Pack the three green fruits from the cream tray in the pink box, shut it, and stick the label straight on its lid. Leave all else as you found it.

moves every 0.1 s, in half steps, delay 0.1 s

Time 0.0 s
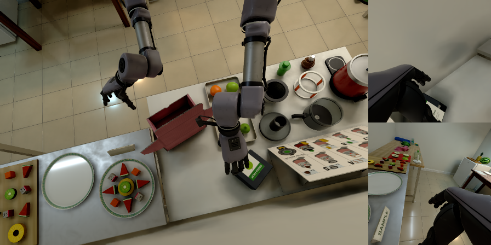C572 R417678328495595469404504527096t515488623i526605624m505606625r484606622l460602603e441625417 L517680277500600500478500598096t515512623i526395624m505394625r484394622l460398603e539596370

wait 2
Lr501511501l500502501
Lr504542494l505524507
Lr505563467l511553495
Lr503550447l512560467
Lr501522458l507538454
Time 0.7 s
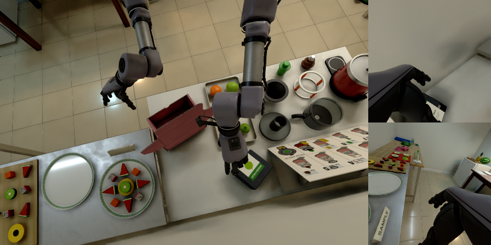C572 R417678328495595469404504527096t515488623i526605624m505606625r484606622l460602603e441625417 L517680277500600500478500598096t515512623i526395624m505394625r488438613l466426609e539596370

Lr500504480l501510466
Lr500501493l499498485
Lr500500495l500499494
Lr500499496
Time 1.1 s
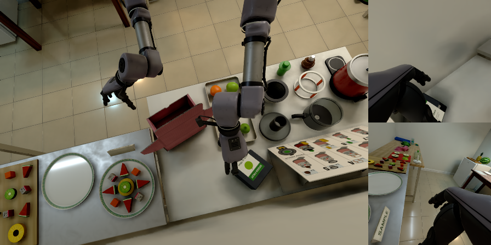C572 R417678328495595469404504527096t515488623i526605624m505606625r484606622l460602603e441625417 L517680277500600500478500598096t515512623i526395624m505394625r489461570l473462563e539596370

Rr501490501l500498501
Rr504458494l505476507 Ll500500499
Rr505437467l511447495
Rr503450447l512440467
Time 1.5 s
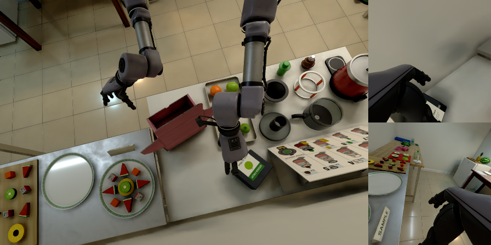C572 R417678328495595469404504527096t515488623i526605624m505606625r485590623l462595606e441625417 L517680277500600500478500598096t515512623i526395624m505394625r489460566l473463560e539596370

Rr501478457l507462454
Rr500496480l501490466
Rr500499493l499502485
Rr500500495l500501494
